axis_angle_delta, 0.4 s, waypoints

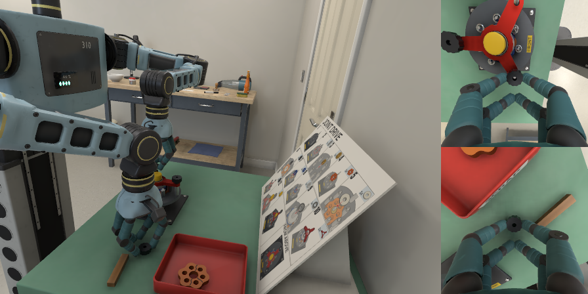R 409 -193 18, 0 0 -100, -56 -83 0, 20, tips 19 -18 131, 19 18 131, -19 7 127, -19 -7 127. L 335 29 97, 0 0 -100, -100 -7 0, 20, tips 19 18 130, 19 -18 130, -19 -5 126, -19 7 127. Base. Camera 647 -584 403, -20 92 -34, 97 24 9

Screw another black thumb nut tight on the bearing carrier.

right position: -0.1 0.0 0.0; rotation: 0.27 0.46 -0.84 0.1; gripper: 0.7; thumb: 0.0 0.8 -0.2; index: 0.0 -1.3 -0.5; middle: 0.0 -0.2 -0.1; ring: 0.0 0.2 -0.1
left position: 1.3 -0.3 0.1; rotation: 0.00 0.00 -1.00 41.7; gripper: 0.6; thumb: 0.0 -0.3 -0.1; index: 0.0 0.4 -0.1; middle: 0.0 0.1 0.0; ring: 0.0 -0.1 -0.1
base: 0.0 0.0 0.0
